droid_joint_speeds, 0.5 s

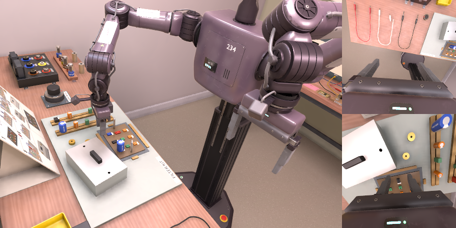R joints 93 44 -109 95 -73 1 155, 492 -223 108, -1 0 -100, -24 -97 0, 46. L joints -11 141 23 103 -81 49 123, 433 341 428, 0 0 -100, 0 -100 0, 110. Torso joints 791. Base. Camera 870 486 789, -59 -55 -59, -74 65 14

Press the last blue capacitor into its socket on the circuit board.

[0.07, 0.02, -0.18, -0.69, 0.07, 0.28, -0.83, 0.58, 0.00, 0.01, 0.00, -0.01, -0.01, 0.01, -0.01, 0.00, -0.004, 0.000, 0.000, 0.000]
